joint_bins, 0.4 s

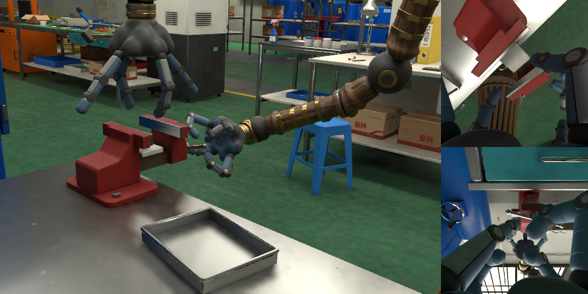R joints 82 14 -57 58 109 -77 -160, 641 -359 12, 71 70 0, -50 50 71, 15, tips 0 0 179, 34 0 132, 0 34 132, -34 0 132. L joints -58 68 77 54 -64 -87 141, 741 -179 166, 0 0 -100, 71 -71 0, 78, tips 0 49 179, 146 0 157, 0 -48 179, -146 0 157. Torso joints 474. Camera 623 786 385, -5 -95 -31, -100 4 3

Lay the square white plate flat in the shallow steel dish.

128 128 128 128 128 128 128 19 128 128 128 128 128 128 128 128 128 128 128 128 141 116 126 96 134 148 144 102 128 128 128 128 128 128 128 128 128 128 128 128 128
